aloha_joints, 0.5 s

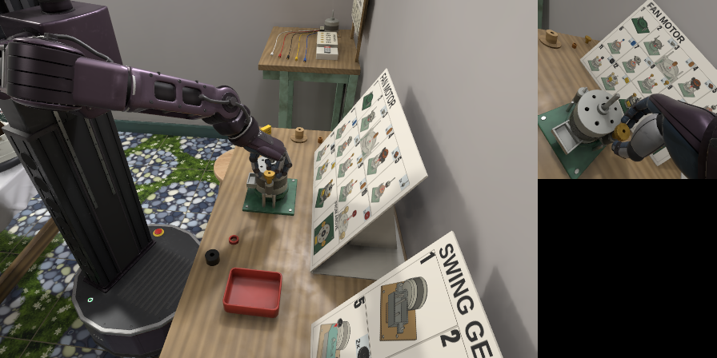R joints 107 21 -122 94 75 -35 49, 557 17 110, 0 -1 -100, 81 58 -1, 29, tips 14 18 104, 20 59 105, 5 60 105, -8 33 53, -18 33 47. Torso joints 630. Base. Camera 825 -517 578, -35 69 -63, 89 45 0
[1.875, 0.368, -2.132, 1.642, 1.316, -0.616, 0.863, 0.36, 0.014, 0.018, 0.104, 0.020, 0.059, 0.105, 0.005, 0.060, 0.105, -0.008, 0.033, 0.053, -0.018, 0.033, 0.047, 0.630, 0.000, 0.000, 0.000]

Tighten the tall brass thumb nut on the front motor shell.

[1.546, 0.402, -1.643, 1.266, 1.965, -0.963, -0.701, 0.37, 0.013, 0.018, 0.104, 0.020, 0.060, 0.106, 0.005, 0.060, 0.105, -0.008, 0.033, 0.055, -0.018, 0.033, 0.050, 0.631, 0.000, 0.000, 0.000]
